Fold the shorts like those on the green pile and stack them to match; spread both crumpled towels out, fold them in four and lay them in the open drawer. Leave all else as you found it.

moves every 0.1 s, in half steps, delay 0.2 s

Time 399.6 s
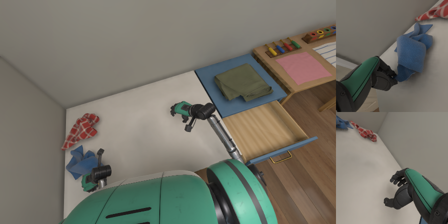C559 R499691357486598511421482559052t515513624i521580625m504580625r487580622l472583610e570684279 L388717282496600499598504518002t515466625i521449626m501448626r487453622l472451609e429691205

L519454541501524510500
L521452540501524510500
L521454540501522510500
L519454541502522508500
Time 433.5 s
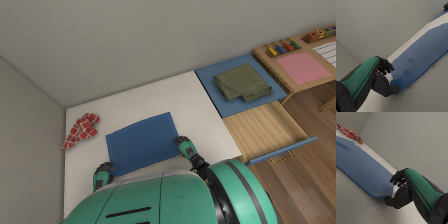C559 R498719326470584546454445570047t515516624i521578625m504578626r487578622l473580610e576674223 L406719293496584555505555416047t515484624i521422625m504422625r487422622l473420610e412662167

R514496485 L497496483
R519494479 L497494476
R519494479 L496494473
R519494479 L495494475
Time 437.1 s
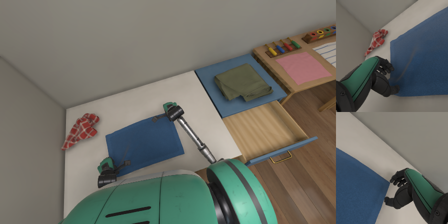C559 R483709373499600503468497595047t515516624i521578625m504578626r487578622l473580610e544688287 L409720298497600502564503423047t515484624i521422625m504422625r487422622l473420610e429687193

R482508538 L501516498497498498500e489500502
R490502522 L501510498e490498501
R498500506500500500500
hold
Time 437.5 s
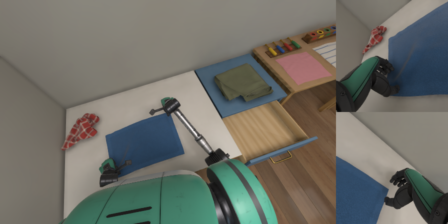C559 R479711382500600500468500595047t515516624i521578625m504578626r487578622l473580610e540684296 L409724298499600500565501424047t515484624i521422625m504422625r487422622l473420610e428687194

hold
R500500500
Lt500501500i500499500
Lt501507500i500494500m500493500r500494500l500495500
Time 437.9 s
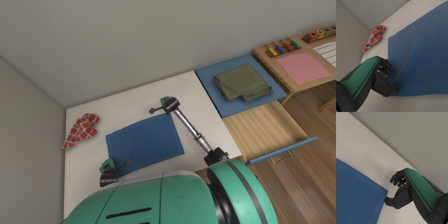C559 R479711383500600500468500595047t515516624i521578625m504578626r487578622l473580610e540683296 L409724298499600500565500424047t515484624i521422625m504422625r487422622l473420610e427687194

Lt501514500i500488500m500486500r500488500l500492500
Lt501518499i500487500m500482499r500487500l500488498
Lt500515499i500492500m500485499
Lt500510499m500490499
Lt499499500m500499500
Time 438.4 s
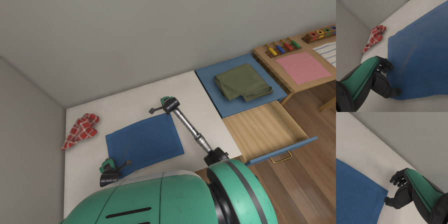C559 R479711383500600500468500595047t515516624i521578625m504578626r487578622l473580610e540683296 L409724298499600500565500424070t516496624i521412625m504410625r487411622l472410609e427687194

Lt500489501i500503500m500504500r500504500l500504501
Lt500477501i500509500m500508501
Lt501467498i500516500m500511500r500504500
Lt501475497m500510500r500505500l500503501
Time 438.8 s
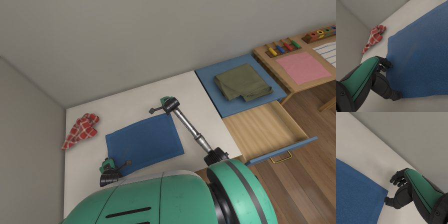C559 R479711383500600500468500595047t515516624i521578625m504578626r487578622l473580610e540683296 L409724298499600500565500424079t515500624i521409625m504403625r487408622l473408608e427687194

Lt501487498i500511499m500511500r500509500l500508500
Lt500498500i500508499m500510500r500514500l500513500
Lt499503501m500508500r500513500l500512500
Lm500506500r500510500l500509500
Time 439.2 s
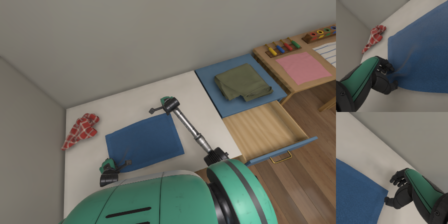C559 R479711383500600500468500595047t515516624i521578625m504578626r487578622l473580610e540683296 L409724298499600500565500424034t516470622i521425625m504416625r487416622l473414609e427687194

Lt499503501r500506500l500506500
Lt500503500r500504500l500504500
Lt500503500m500502500l500503500
Lr500502500
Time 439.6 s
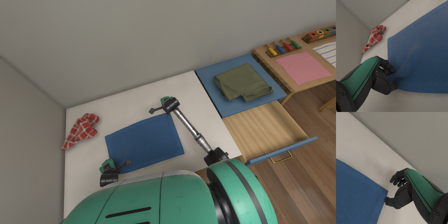C559 R479711383500600500468500595047t515516624i521578625m504578626r487578622l473580610e540683296 L409724298499600500565500424030t515473623i521430625m504425625r487430622l473428609e427687194

Lt500502501i500500501
hold
hold
Li500501500r500501500l500501500
Lm500501500
Ll500501500
hold
Ll500501500
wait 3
Lt498516500i500487500m500486501r500488500l501487500
